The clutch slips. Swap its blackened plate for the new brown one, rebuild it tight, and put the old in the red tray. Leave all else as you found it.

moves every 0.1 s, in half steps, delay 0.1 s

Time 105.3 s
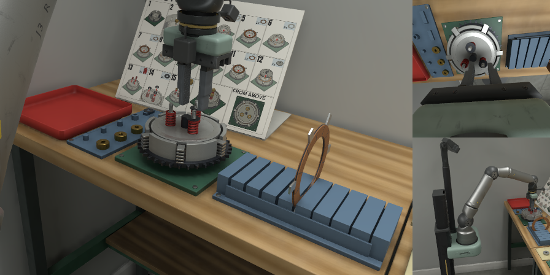C525 R499567419500600501583500444030e471481337

R501518502500500500500
R500502500
hold
hold
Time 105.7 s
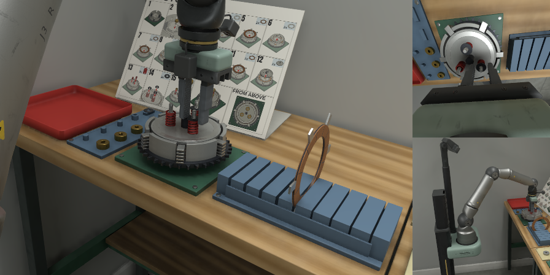C525 R499572419500600500583500444030e471482338

R500500500500500500470
hold
hold
hold
R500490500
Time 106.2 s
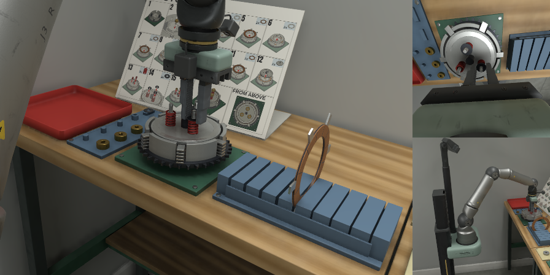C525 R499572419500600500583500444022e471482338

R500470500
R491458514
R477458539
R464472563
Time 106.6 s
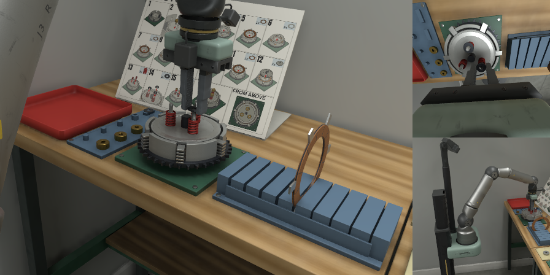C525 R499566420500600500583500444022e471482338

R456492576
R451508582
R450512584
R452518580
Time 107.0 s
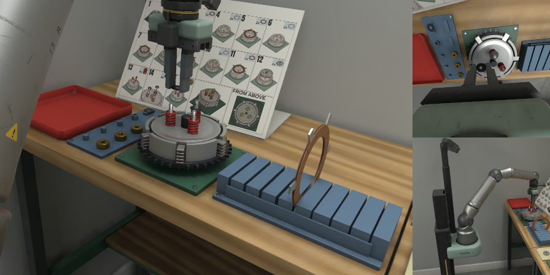C525 R489563436500600500583500444022e469490349

R455530577
R461544568
R470558554
R479564535
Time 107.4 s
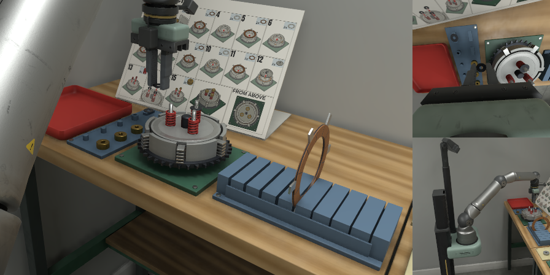C525 R479570453500600500583500444022e466506364

R488568521
R496564508
R498558501
R500544500
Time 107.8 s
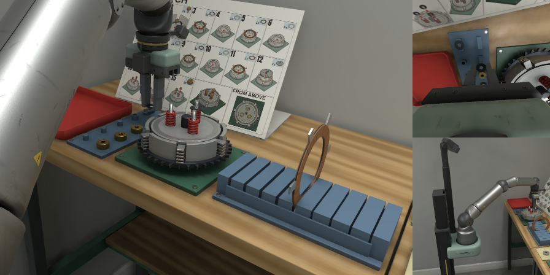C525 R476585458500600500583500444022e465515369

R500532500
R500520500
R500508500
hold
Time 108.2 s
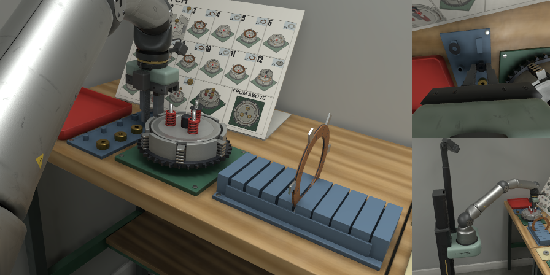C525 R476592458500600500583500444022e465516370

hold
R500500500500500500510
R500500500500500500508
hold
R500500500
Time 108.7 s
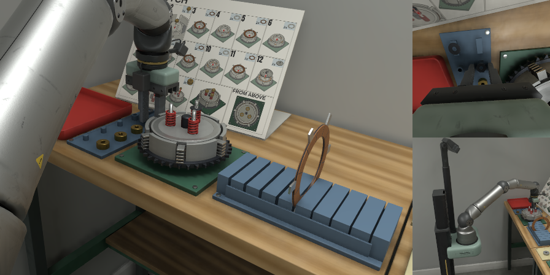C525 R476592458500600500583500444030e465517370

R500482500
R500450500503500498500
R503424498505500496500
R509414491505500496500
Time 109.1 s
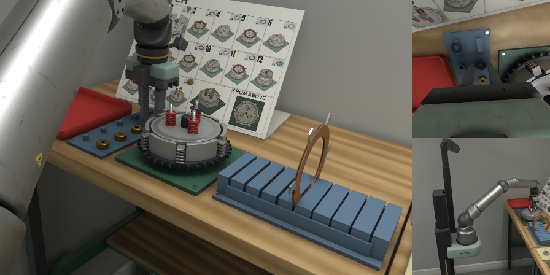C525 R476587458501600501583500444030e465514369

R522418479505500496500
R534426465505500496500
R545442453505500496500
R554462441505500496500
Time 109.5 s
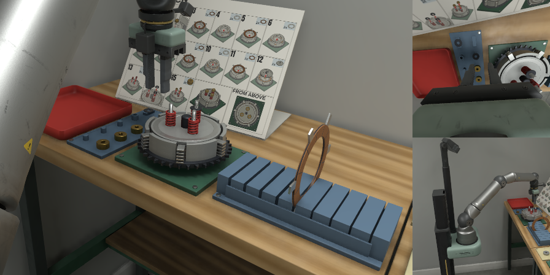C525 R481569454503600505583500444030e465503362

R559476435505500496500
R561486434505500496500
R556498437503500498500
R546516447503500498500
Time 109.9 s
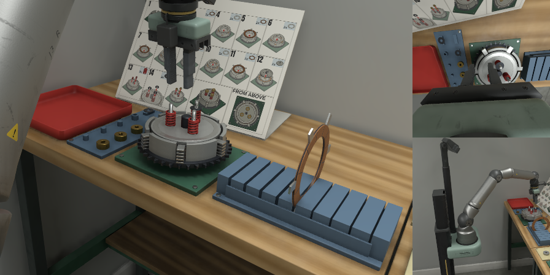C525 R493563440506599510583500444030e468489348

R530534466503500498500
R514546485e496500501
R503538498e494506509
R498518501
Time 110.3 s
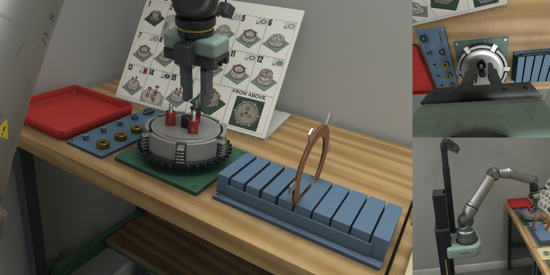C525 R501569432507599512583501444030e470485342

hold
hold
hold
R500500500500500500470
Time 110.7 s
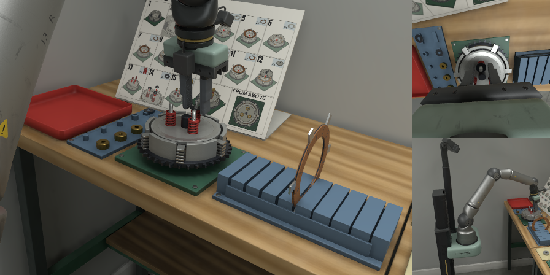C525 R500572432507599512583500444030e469485343

hold
hold
hold
R500490500
R500470500
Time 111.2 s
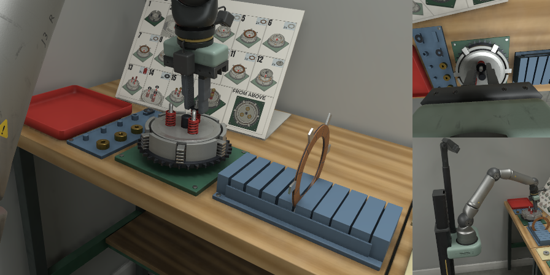C525 R500572432507599512583500444022e469485343

R493458517
R478458548
R464476573
R456496586
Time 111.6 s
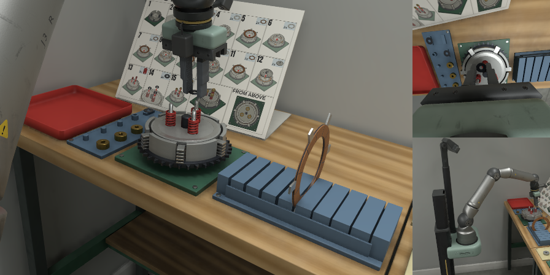C525 R498564437507599512583500444022e469487345

R455514592
R457524593
R461538583
R466558569
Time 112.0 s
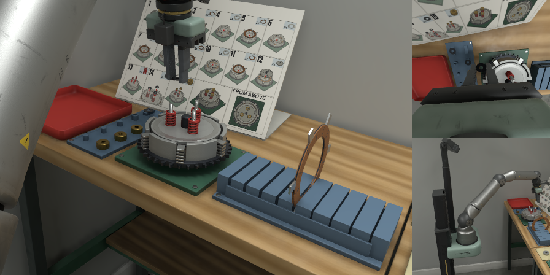C525 R489566456507599511583500444022e467503361

R476568549502500499500
R487574529
R495568514
R501564504
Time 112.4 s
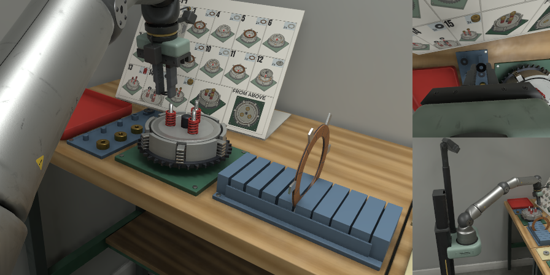C525 R483580468508599511583500444022e465520372

R500552500
R500534500
R500518500
hold
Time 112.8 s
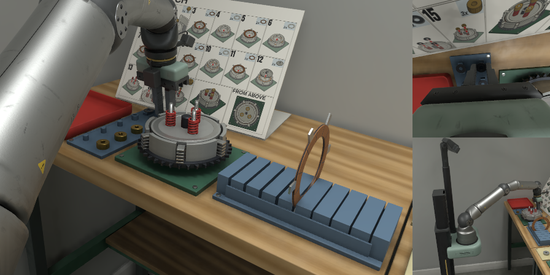C525 R483592468508599511583500444022e465522373

hold
hold
R500502500500500500510
R500502500500500500506
hold
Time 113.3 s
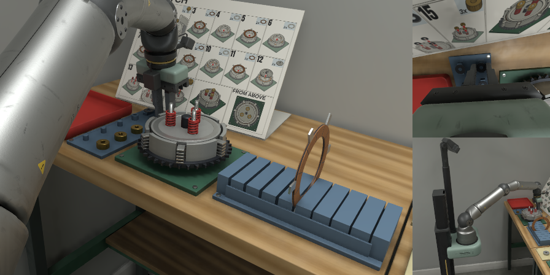C525 R483592468508599512583500444024e465522373

R500498500
R500478500500504500500
R500444500498512504500
R501418492496518505500
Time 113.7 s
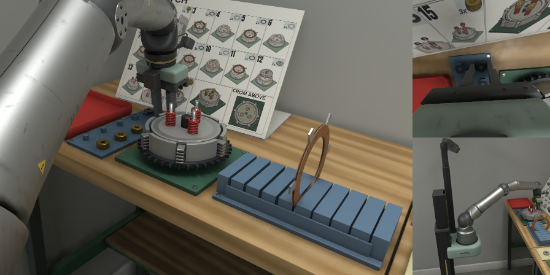C525 R483591468508599511582500443028e465522373

R503410480496522505500
R505412462496524505500
R507428438495524506500
R510448419495524506500
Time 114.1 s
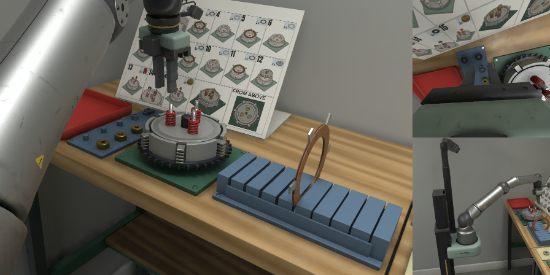C525 R483572464505600508571502430028e466516370

R512466407496524505500
R514480403495522504500
R514486401495520504500
R513502406494522505500
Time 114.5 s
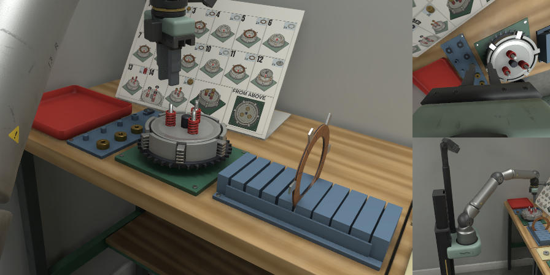C525 R486563444503600504558502418028e465494354

R512518417494524505500
R507534445495518504500
R502538476
R502538496
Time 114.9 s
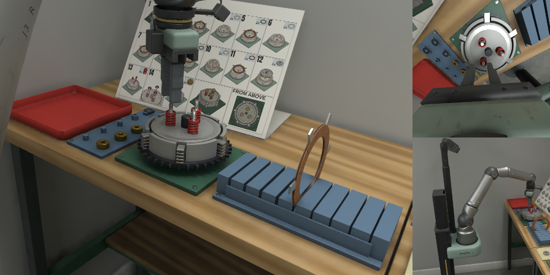C525 R488566427500600501544501410028e464484342

R501534502
R500524500
hold
hold
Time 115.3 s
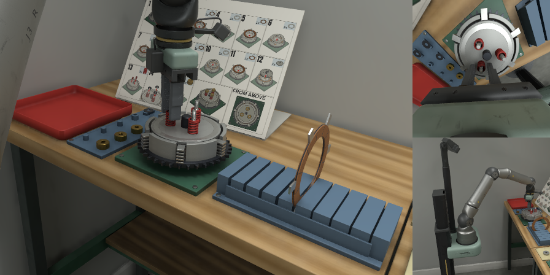C525 R489574426500600500543500410028e465485344

hold
R500500500500500500472
hold
hold
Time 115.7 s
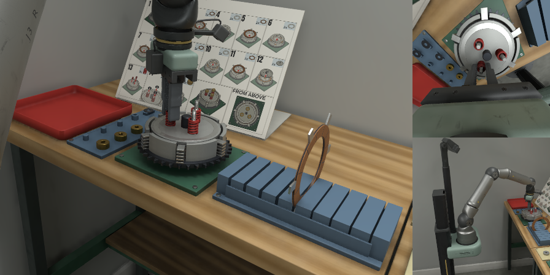C525 R488574426500600500543500410019e465485344

hold
R500488500
R500466500
R500450500
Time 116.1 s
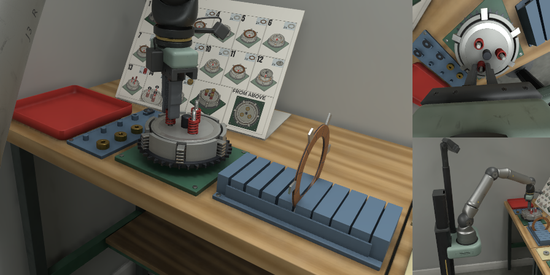C525 R488572426500600500543500410019e465485344

R500444500
R484452509499494498500
R458462523500484500500
R433480537500478500500
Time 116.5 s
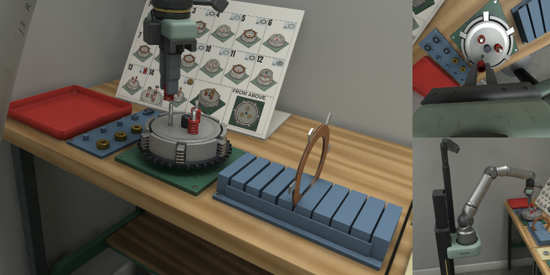C525 R486561427500600500547500412019e464483342

R420498543500476500500
R417512546500476500500
R417518546500478500500
R419530542500478500500
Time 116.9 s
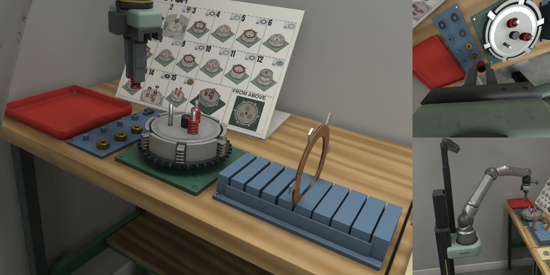C525 R468561437500600500562500422019e459487347

R428548537500474500500
R445564530501474502500
R464574519501476502500
R481576509500478500500
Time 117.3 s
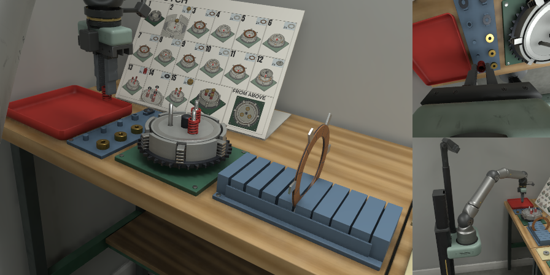C525 R454572445500600500576500435019e454495355

R494570505500482500500
R498548501500490500500
R500520500
hold
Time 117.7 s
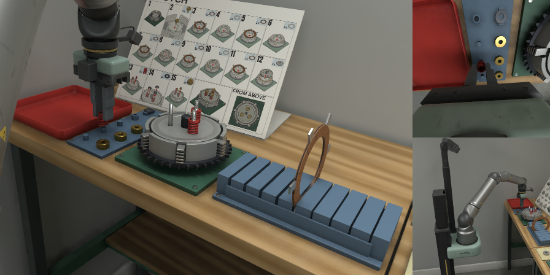C525 R452585445500600500582500443019e454499359

hold
R502504499
R502508499
R502516499
R500522500
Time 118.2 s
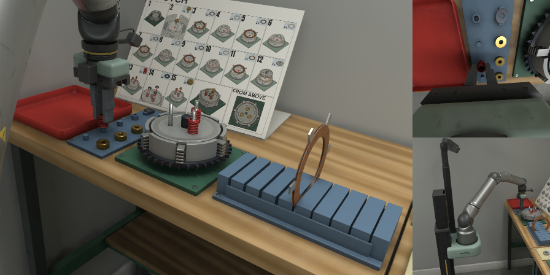C525 R453586445500600500582500443019e454499360

R500516500
hold
hold
R500500500500498500510
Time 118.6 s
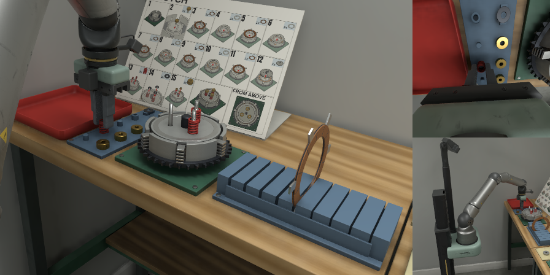C525 R453589445500600500582500443019e454500360

R500500500500498500509
hold
hold
R500482500500498500500
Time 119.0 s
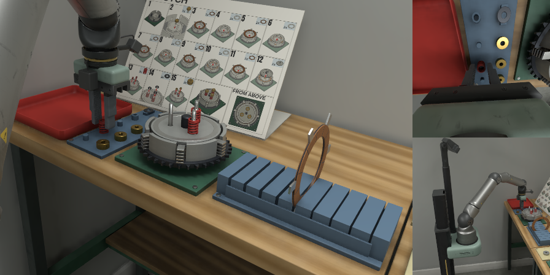C525 R453589445500600500583500444028e454500360

R502448499500492500500
R509422496500484500500
R523414488500480500500
R542424477500478500500
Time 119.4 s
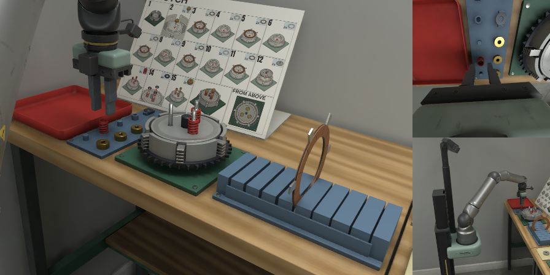C525 R453579445500600500586500450028e455497358

R560440466500478500500
R571460458500480500500
R580478454500480500500
R585486453498482501500
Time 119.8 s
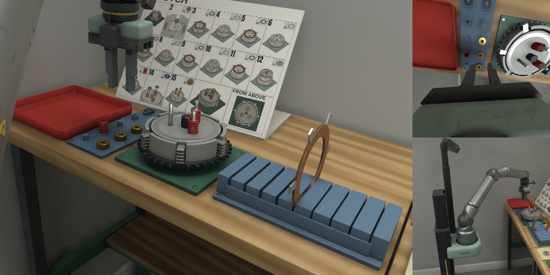C525 R466565438500600500593500464028e461489349

R585488453498482501500
R582490453500482500500
R582492453500482500500
R577504456500482500500
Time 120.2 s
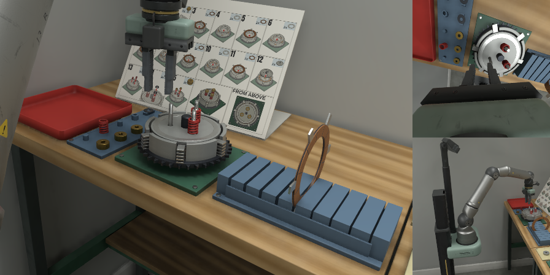C525 R485563427500600500598500478028e468483340

R565522463499482498500
R544534475499484498500
R520540490
R504538499
